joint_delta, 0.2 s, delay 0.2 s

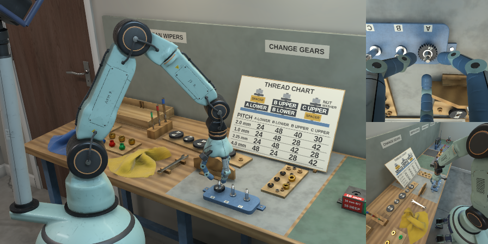R joints 58 20 120 10 37 -106, 207 -354 77, 0 0 -100, 76 65 0, 37, tips 0 -26 147, 23 13 147, -23 13 147. Torso joints 287. Base. Camera -1067 -644 863, 87 28 -40, 27 -96 -7

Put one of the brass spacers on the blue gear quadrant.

R522546368487591575463t500512496i486493493m514493493 B500500500
